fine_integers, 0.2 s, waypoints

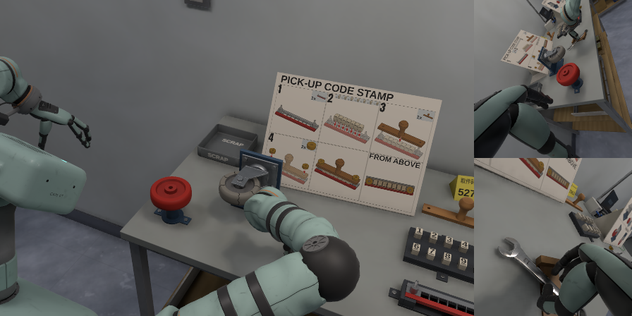R 573 -354 860, 0 1 -100, 57 -82 0, 8, tips 14 24 90, 15 54 92, 5 36 62. L 480 200 1056, -1 0 -100, -64 76 0, 81, tips 13 10 103, 18 -89 104, 3 -90 105. Base. Camera -156 -493 1682, 74 31 -60, 41 -91 3
57317,-35356,86048,-29908,-9457,-25,835,1450,2434,9013,1450,5428,9228,522,3630,6236,47986,20034,105571,10754,-29459,-23,8060,1268,1039,10329,1778,-8906,10425,344,-8955,10524,0,0,0

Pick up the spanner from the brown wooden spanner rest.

56822,-35663,86237,-30489,-7318,42,852,1465,2442,8961,1453,5403,9210,517,3615,6262,47976,20040,105588,10754,-29461,-18,8060,1268,1033,10331,1784,-8902,10426,345,-8952,10525,6,-1,-1
